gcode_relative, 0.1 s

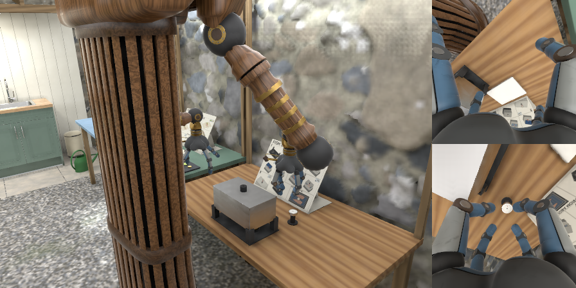R 520 -177 176, -1 0 -100, 95 -32 -1, 60, tips 0 -39 178, 40 0 179, 0 40 179, -40 0 179. L 377 311 199, 1 0 -100, -2 100 0, 173, tips 0 96 179, 145 0 159, 0 -96 178, -146 0 157. Base. Camera -583 -957 862, 62 72 -32, 75 -66 -4

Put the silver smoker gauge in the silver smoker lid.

T1 G91 G1 X5.7 Y-4.8 Z-14.9 A0.0 B0.0 C-0.5 S59.7
T2 G91 G1 X0.0 Y0.0 Z0.0 A0.0 B0.0 C0.0 S173.0
